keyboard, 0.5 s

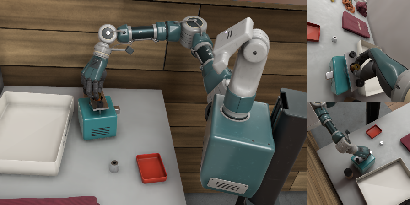R -131 782 1084, 1 100 -2, -37 -1 -93, 20, tips 14 27 125, 24 62 126, 6 64 126, -10 41 66, -22 39 59. Base. Camera 953, 6 59 80, 99 -11 0

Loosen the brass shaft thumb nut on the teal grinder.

> a1 f1 s2 e13 x17 thumb 0 2 -1 index 0 -1 0 middle 0 -7 0
